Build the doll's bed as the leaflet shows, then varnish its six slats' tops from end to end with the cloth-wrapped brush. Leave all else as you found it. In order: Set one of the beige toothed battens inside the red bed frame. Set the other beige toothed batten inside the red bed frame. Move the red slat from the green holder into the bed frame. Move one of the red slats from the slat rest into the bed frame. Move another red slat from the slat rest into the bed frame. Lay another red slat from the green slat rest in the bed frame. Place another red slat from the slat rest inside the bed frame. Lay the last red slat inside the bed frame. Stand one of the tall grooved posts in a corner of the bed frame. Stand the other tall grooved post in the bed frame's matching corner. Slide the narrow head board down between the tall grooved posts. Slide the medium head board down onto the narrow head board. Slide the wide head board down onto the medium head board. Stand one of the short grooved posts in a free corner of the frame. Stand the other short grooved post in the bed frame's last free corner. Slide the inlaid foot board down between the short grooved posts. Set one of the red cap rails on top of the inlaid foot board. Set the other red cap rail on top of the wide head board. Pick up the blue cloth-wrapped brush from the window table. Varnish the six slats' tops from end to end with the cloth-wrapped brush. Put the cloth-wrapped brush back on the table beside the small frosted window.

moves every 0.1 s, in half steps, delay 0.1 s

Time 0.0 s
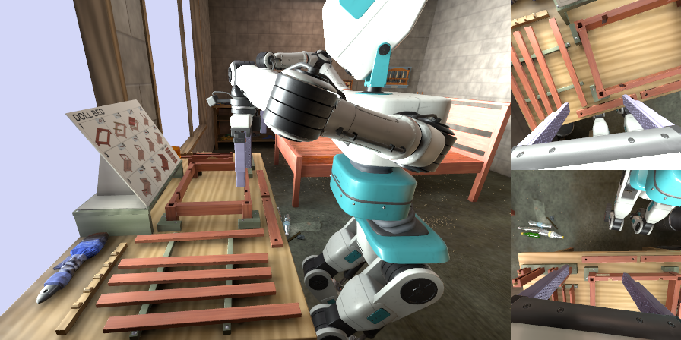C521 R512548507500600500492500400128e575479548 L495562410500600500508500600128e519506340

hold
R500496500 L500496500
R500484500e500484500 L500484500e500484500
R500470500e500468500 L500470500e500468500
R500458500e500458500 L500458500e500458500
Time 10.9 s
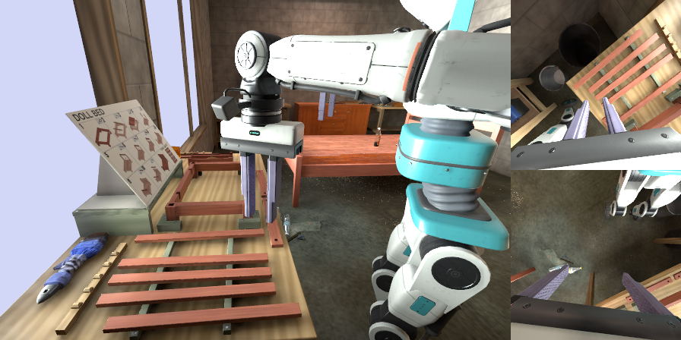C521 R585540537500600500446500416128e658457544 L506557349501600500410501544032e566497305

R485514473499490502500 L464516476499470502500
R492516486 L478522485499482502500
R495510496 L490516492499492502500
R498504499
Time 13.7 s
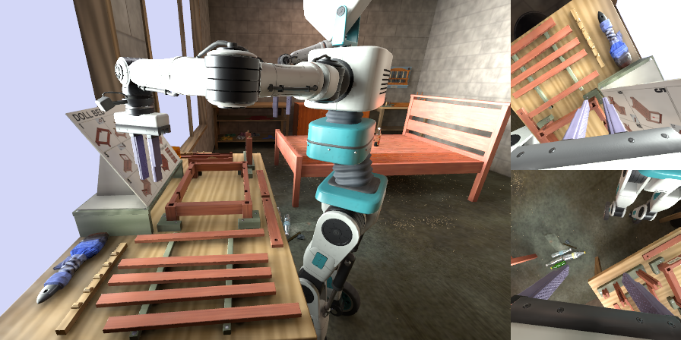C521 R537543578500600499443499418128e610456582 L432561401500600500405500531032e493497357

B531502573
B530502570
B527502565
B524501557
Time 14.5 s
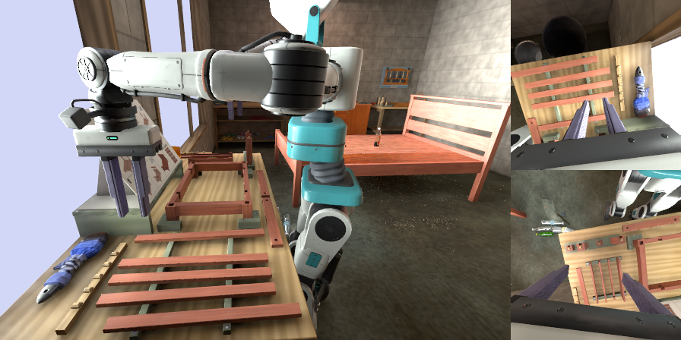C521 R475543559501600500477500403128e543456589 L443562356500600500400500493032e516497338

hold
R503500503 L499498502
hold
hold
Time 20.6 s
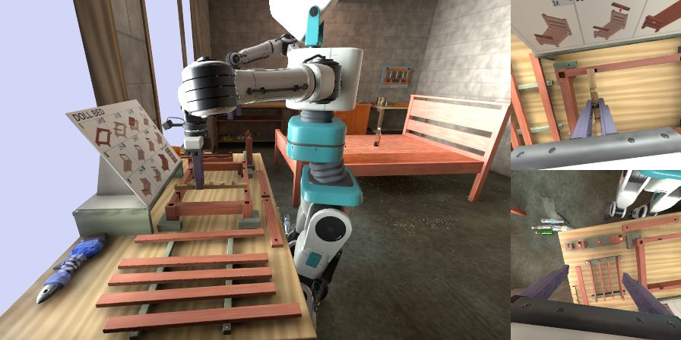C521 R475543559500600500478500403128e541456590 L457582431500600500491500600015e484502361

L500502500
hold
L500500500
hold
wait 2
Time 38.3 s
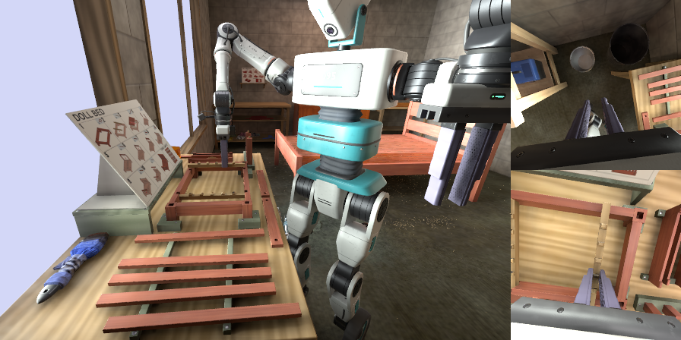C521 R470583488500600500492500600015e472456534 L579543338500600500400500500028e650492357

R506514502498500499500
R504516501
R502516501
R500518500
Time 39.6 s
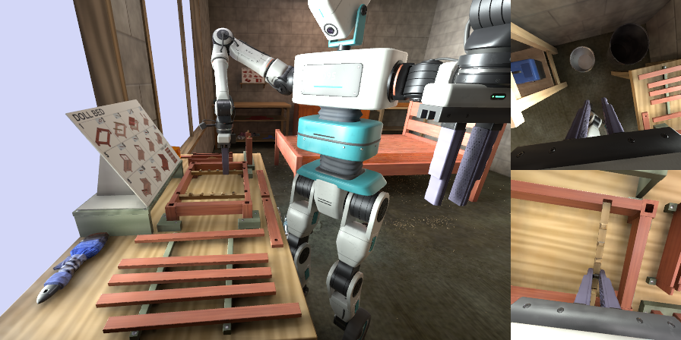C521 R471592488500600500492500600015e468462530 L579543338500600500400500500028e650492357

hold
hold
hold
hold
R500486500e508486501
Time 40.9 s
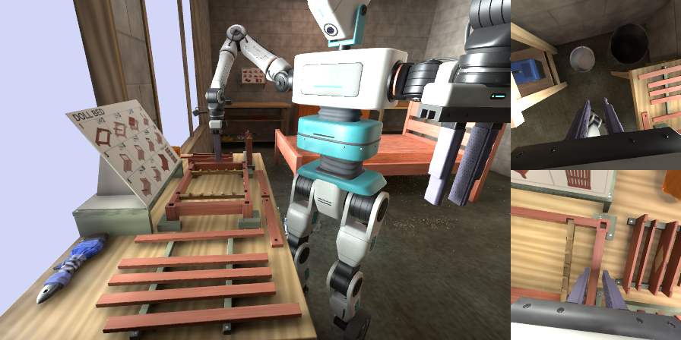C521 R459581510501600499492501600031e482455552 L579543338499600500400499500028e650492357

R437496615504498501500
R436496615
R438496614
R438496614502498501500
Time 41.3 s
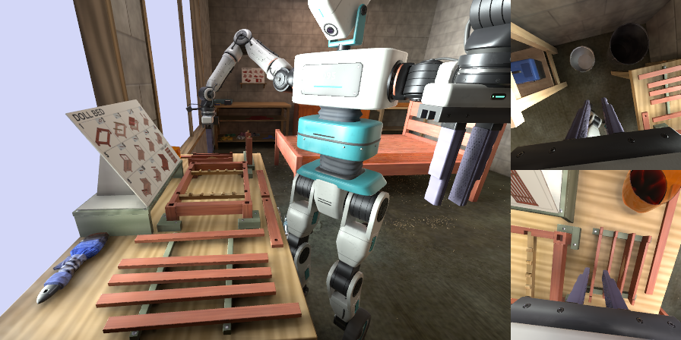C521 R445581535500600499491501600031e489458562 L579543338499600500400499500028e650492357

R438496614
R439496612
R440496610
R442502602
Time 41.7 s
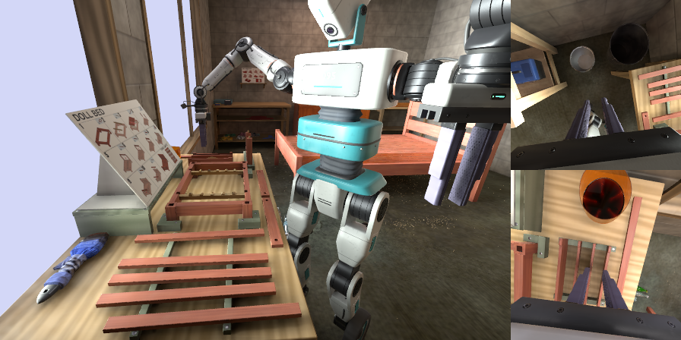C521 R432580560501600499490501600031e490465568 L579543338499600500400499500028e650492357

R450512588
R466524562502498501500
R482536532
R493532512
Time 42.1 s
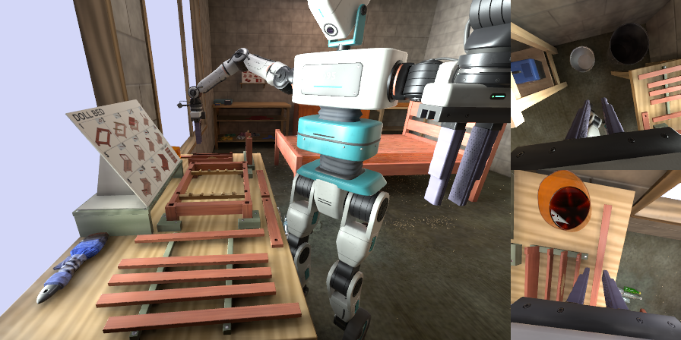C521 R422582578501600499490501599031e486477570 L579543338500600500400500500028e650492357

hold
hold
hold
hold
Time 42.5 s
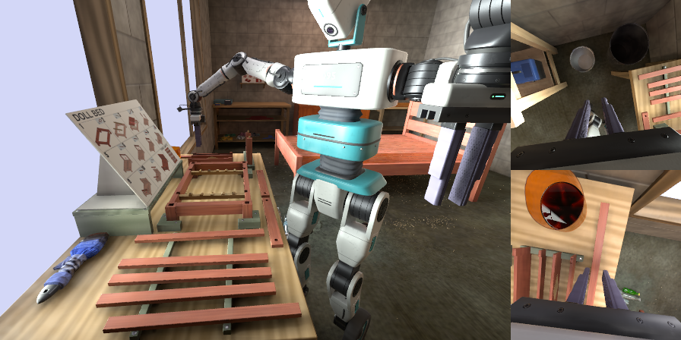C521 R421586580500600500489500599031e484480570 L579543338500600500400500500028e650492357

hold
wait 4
R501502498
hold
hold
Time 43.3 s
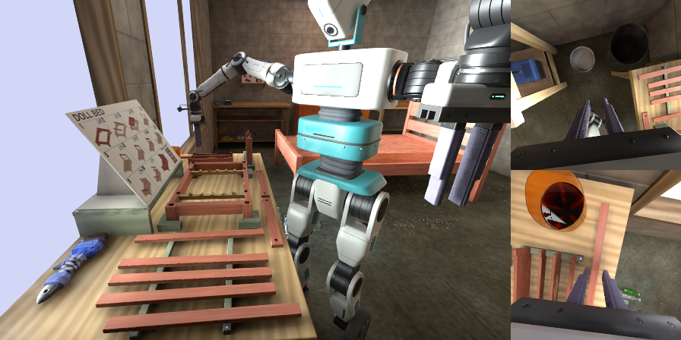C521 R421587580500600500489500599031e484480570 L579543338500600500400500500028e650492357

hold
R500520500
R502542501
R502556501
R500556500499500502500
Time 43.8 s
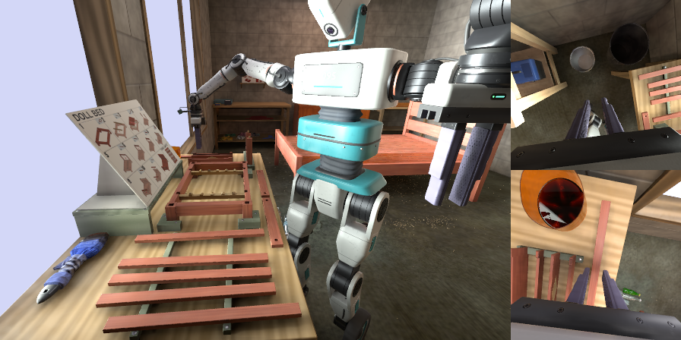C521 R421590579500600500489500599031e483482570 L579543338500600500400500500028e650492357

R501548498
R500536500
R500520500
hold
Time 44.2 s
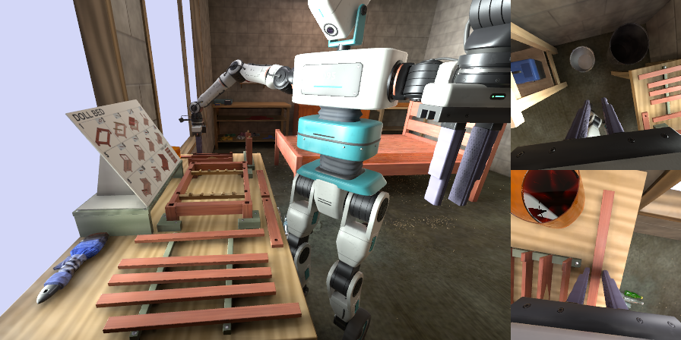C521 R421601579500600500489500599031e481489569 L579543338500600500400500500028e650492357

hold
hold
R499500502500500500469
hold
R500500500
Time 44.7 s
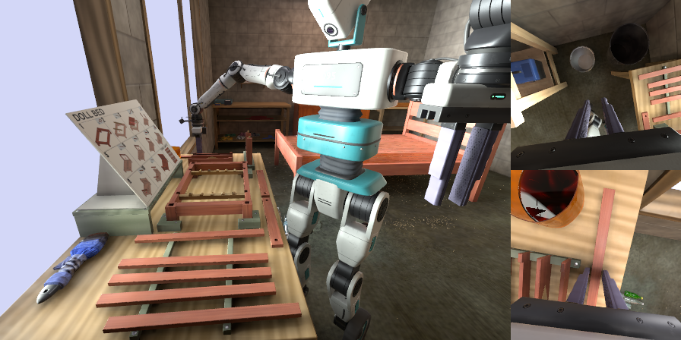C521 R421602580500600500489500599031e481489569 L579543338500600500400500500028e650492357

hold
hold
hold
R500494500
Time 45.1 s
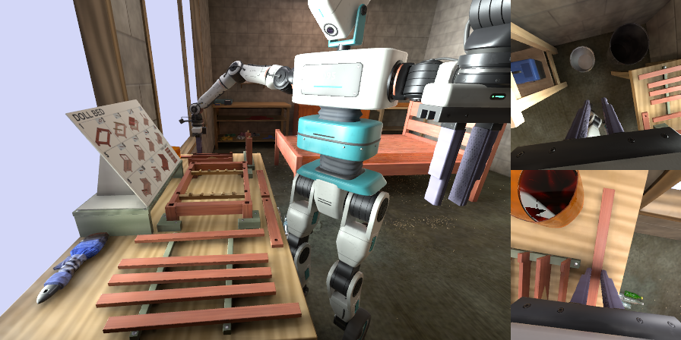C521 R421602580500600500489500599023e481489569 L579543338500600500400500500028e650492357

R500474500
R501452498
R503432497500498500500
R505422493500496500500
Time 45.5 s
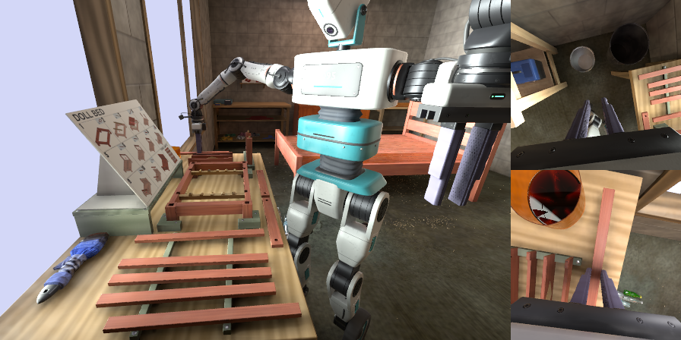C521 R421597579500600500489500599023e482485570 L579543338500600500400500500028e650492357

R509416486500494500500
R513414477498492499500e533442504
R522416465499488497500e537444503
R530420454501482498500
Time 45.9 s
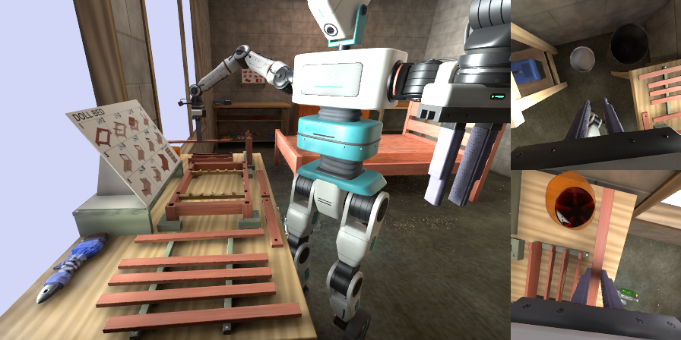C521 R424577576499600500484500599023e488472570 L579543338500600500400500500028e650492357

R540432438500474500500
R548446422498470499500
R558464408498464499500
R563480400499460497500
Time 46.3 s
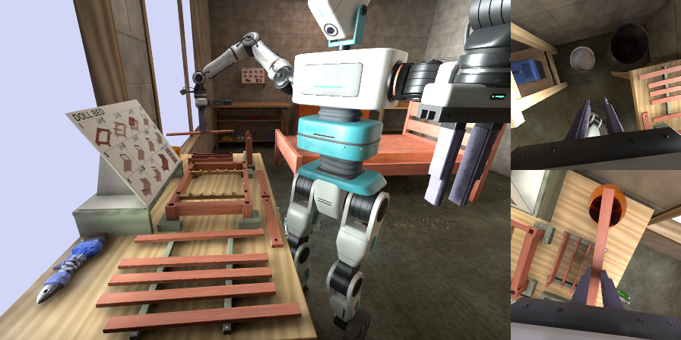C521 R433563561499600500464499593023e497459569 L579543338500600500400500500028e650492357

R563494394499458497500
R560502390498458499500
R552508385498456499500
R542512381498454499500
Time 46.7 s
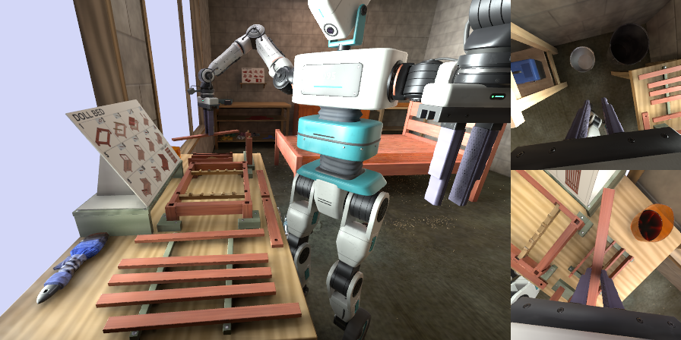C521 R447562537499600500436499577023e502451566 L579543338500600500400500500028e650492357

R529518378498454499500
R515522375498456499500
R501526379498458499500
R490528383498458499500
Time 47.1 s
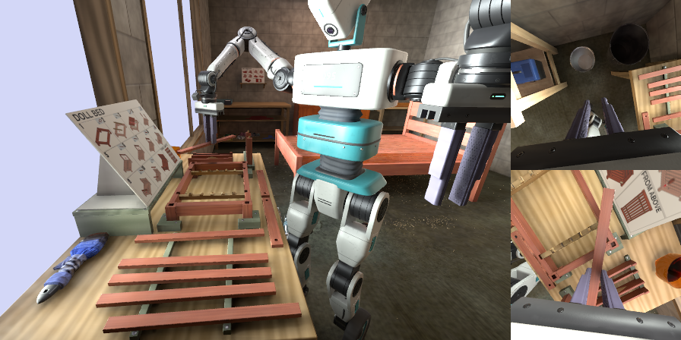C521 R452566511499600501414499551023e491455561 L579543338500600500400500500028e650492357

R482526393498464499500
R478524404497468501500e434538441
R475526407497468501500e447504414
R472528398497466501500e452494394
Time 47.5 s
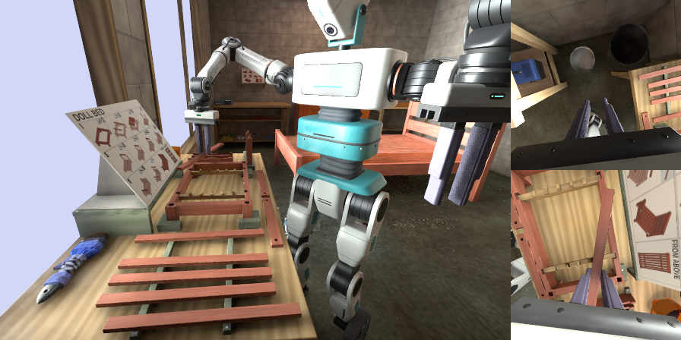C521 R448571488500600501403500525023e474466551 L579543338500600500400500500028e650492357

R473530390497464501500e457502386
R475528397496466500500
R480526411496470500500
R486528441497480501500
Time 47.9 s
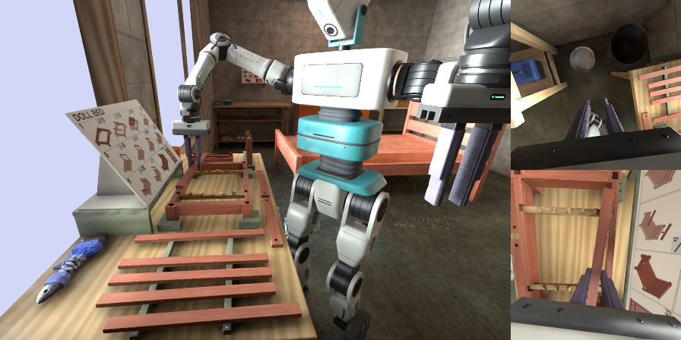C521 R443578466500600500400500500023e464467527 L579543338500600500400500500028e650492357

R491528467497488501500
R494516487
R497504497
hold
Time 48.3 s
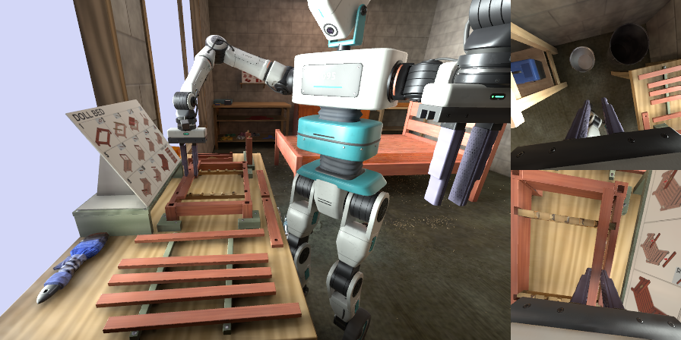C521 R442583460500600499400500492023e462470517 L579543338500600500400500500028e650492357

hold
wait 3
R499504504504500500500
R497508507507500498500
R498510506505500498500
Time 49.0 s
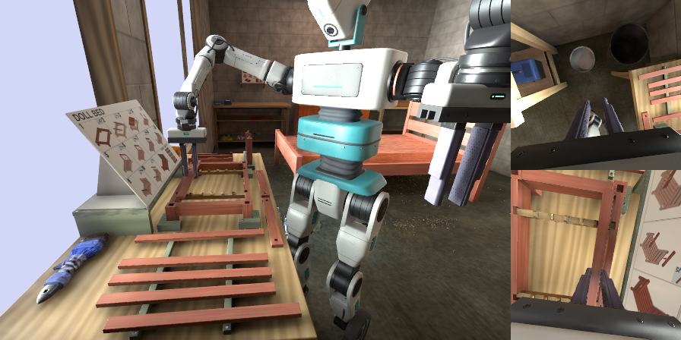C521 R442583460500600500400500492023e462470517 L579543338500600500400500500028e650492357

R501510503503500499500
R501506496
R501502492
R501504492498500499500
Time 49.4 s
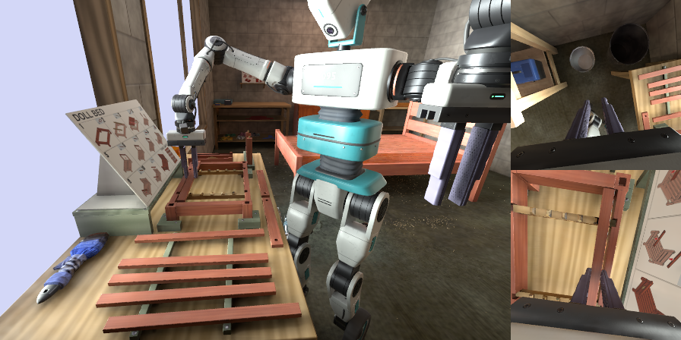C521 R442585461501600503400501492023e461471515 L579543338500600500400500500028e650492357

R501506498496500500500
R501504498496500500500
hold
hold
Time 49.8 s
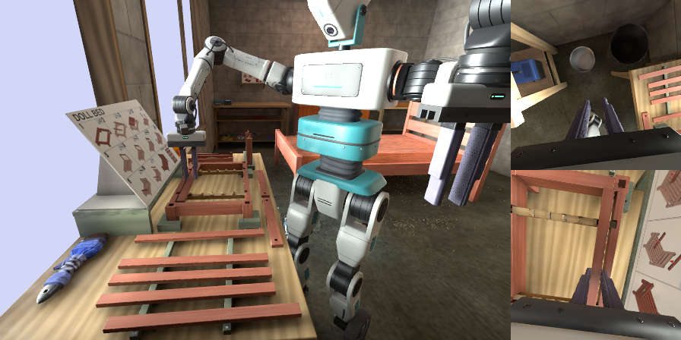C521 R442586460500600500400500492023e461471515 L579543338500600500400500500028e650492357

R498500499500500500510 L500500500500500500503
R498500499500500500507
hold
hold
hold
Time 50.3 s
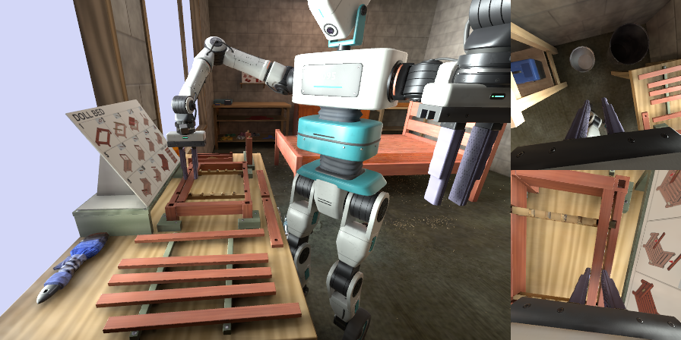C521 R442586460501600500400501492026e461472515 L579543338500600500400500500028e650492357

hold
R502488501 L504504501500504500500
R501464503 L511512506500512500500
R502436507 L518534513500522500500
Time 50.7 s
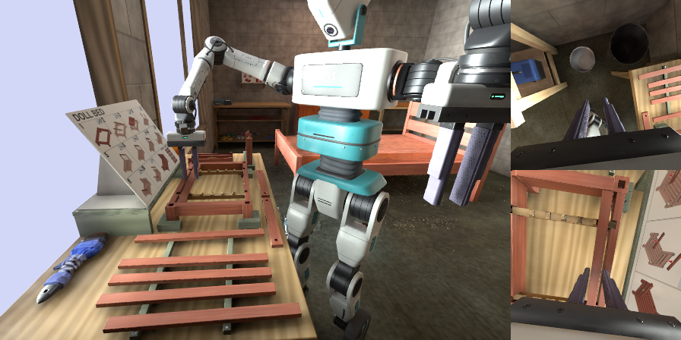C521 R442585460501600500400501492030e461471515 L579543338500600500400500500031e650492357

R504412517500498500500 L525564518500532500500
R507396528500496500500 L532590523500538500500
R507386537500494500500 L537602527500544500500
R509388540500494500500 L534600523500540500500
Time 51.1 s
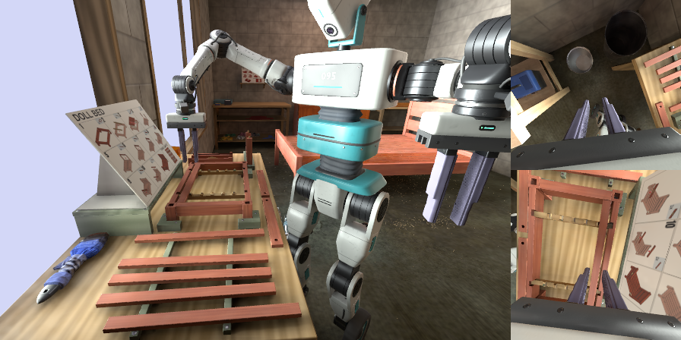C521 R442567463500600500400500491030e466463525 L584556342500600500403500523031e657496360

R507400537502494501500 L525590518500530500500
R506426530e520492544 L515574510500518500500
R504460523503496499500e510502529 L507554505500508500500
R501484513e506500513 L502532501
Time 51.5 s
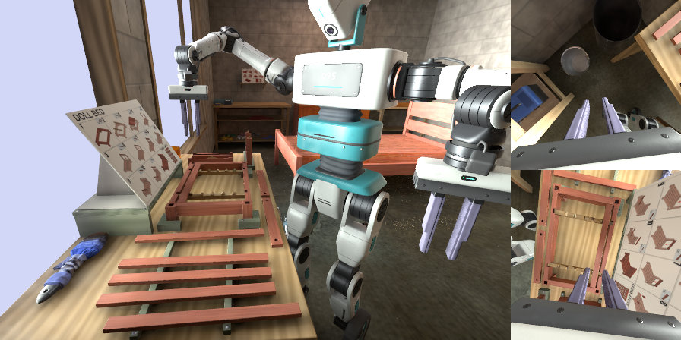C521 R444547470499600499401499487030e472459539 L590574346500600500410500544031e662500364

R500496506 L500514500
hold
R500500500
hold
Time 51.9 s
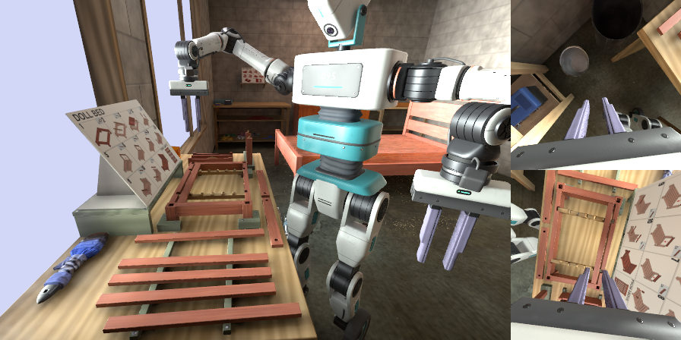C521 R444543473500600500401500485030e473459540 L590580346500600500411500546031e662500364

B502500496
B506500485
B511500469
R497502501 L496500499 B516499454
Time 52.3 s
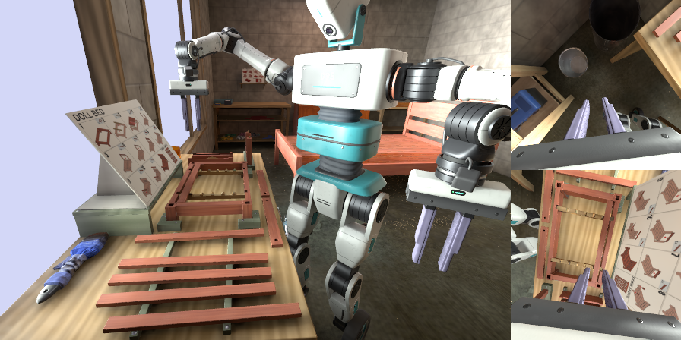C521 R444543475500600500401500487030e473459541 L588580345500600500412500548031e660500362

L496500499498502499500 B521499443
R499500502 B524499435
L497500501 B525498432
B524498432
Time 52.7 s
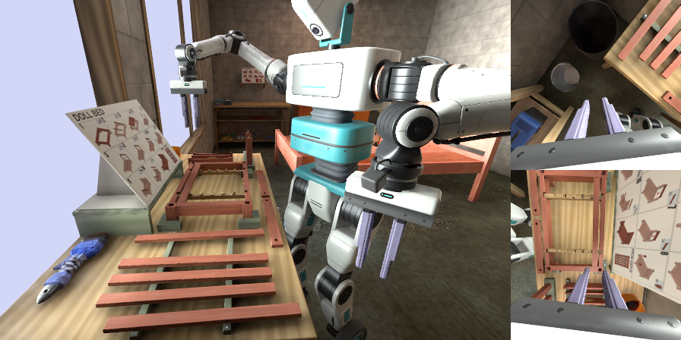C521 R437543496500600500400500506030e479459554 L554580341500600500423500564031e632500345

R501502503 B522499437
B519499446
R501498498 L503500499 B515499459
B509500474
